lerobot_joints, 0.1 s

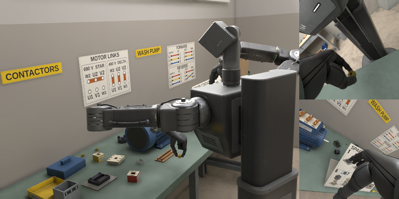R joints 170 74 -133 134 -84 81 -124, 382 -266 302, 0 0 -100, 100 0 0, 81, tips 13 -10 103, 18 89 104, 3 90 105, -11 90 102, -24 88 86. L joints 89 50 -103 134 114 -63 -69, 258 94 61, 0 0 -100, 80 60 0, 4, tips 13 -28 104, 13 -52 105, 6 -37 56, -8 -34 51, -18 -33 46. Torso joints 641. Base. Camera -687 822 599, 82 -52 -23, -55 -84 -7
{"right_j1.pos": 169.6, "right_j2.pos": 74.1, "right_j3.pos": -133.4, "right_j4.pos": 134.4, "right_j5.pos": -83.7, "right_j6.pos": 81.2, "right_j7.pos": -124.4, "right_grip.pos": 100, "right_thumb_x.pos": 12.6, "right_thumb_y.pos": -10.4, "right_thumb_z.pos": 103.3, "right_index_x.pos": 17.7, "right_index_y.pos": 89.0, "right_index_z.pos": 104.3, "right_middle_x.pos": 3.3, "right_middle_y.pos": 89.6, "right_middle_z.pos": 105.3, "right_ring_x.pos": -10.5, "right_ring_y.pos": 89.9, "right_ring_z.pos": 102.2, "right_little_x.pos": -23.7, "right_little_y.pos": 87.9, "right_little_z.pos": 85.8, "left_j1.pos": 89.3, "left_j2.pos": 49.8, "left_j3.pos": -103.5, "left_j4.pos": 134.5, "left_j5.pos": 114.2, "left_j6.pos": -62.9, "left_j7.pos": -68.9, "left_grip.pos": 5, "left_thumb_x.pos": 12.9, "left_thumb_y.pos": -27.7, "left_thumb_z.pos": 103.9, "left_index_x.pos": 13.2, "left_index_y.pos": -52.4, "left_index_z.pos": 104.8, "left_middle_x.pos": 5.6, "left_middle_y.pos": -36.8, "left_middle_z.pos": 56.5, "left_ring_x.pos": -8.0, "left_ring_y.pos": -33.5, "left_ring_z.pos": 51.0, "left_little_x.pos": -17.7, "left_little_y.pos": -33.1, "left_little_z.pos": 46.0, "t1.pos": 641.1, "forward.pos": 0.0, "left.pos": 0.0, "turn_left.pos": 0.0}

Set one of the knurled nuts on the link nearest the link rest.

{"right_j1.pos": 169.6, "right_j2.pos": 74.1, "right_j3.pos": -133.4, "right_j4.pos": 134.4, "right_j5.pos": -83.7, "right_j6.pos": 81.2, "right_j7.pos": -124.4, "right_grip.pos": 100, "right_thumb_x.pos": 12.5, "right_thumb_y.pos": -10.3, "right_thumb_z.pos": 103.3, "right_index_x.pos": 17.8, "right_index_y.pos": 89.0, "right_index_z.pos": 104.3, "right_middle_x.pos": 3.3, "right_middle_y.pos": 89.6, "right_middle_z.pos": 105.3, "right_ring_x.pos": -10.6, "right_ring_y.pos": 89.9, "right_ring_z.pos": 102.2, "right_little_x.pos": -23.7, "right_little_y.pos": 87.8, "right_little_z.pos": 85.8, "left_j1.pos": 99.5, "left_j2.pos": 57.5, "left_j3.pos": -98.5, "left_j4.pos": 140.9, "left_j5.pos": 119.3, "left_j6.pos": -58.5, "left_j7.pos": -48.4, "left_grip.pos": 0, "left_thumb_x.pos": 13.8, "left_thumb_y.pos": -40.0, "left_thumb_z.pos": 100.1, "left_index_x.pos": 14.7, "left_index_y.pos": -41.1, "left_index_z.pos": 100.8, "left_middle_x.pos": 5.6, "left_middle_y.pos": -36.8, "left_middle_z.pos": 54.4, "left_ring_x.pos": -8.0, "left_ring_y.pos": -33.6, "left_ring_z.pos": 49.4, "left_little_x.pos": -17.3, "left_little_y.pos": -33.1, "left_little_z.pos": 44.5, "t1.pos": 640.9, "forward.pos": 0.0, "left.pos": -0.1, "turn_left.pos": 0.0}
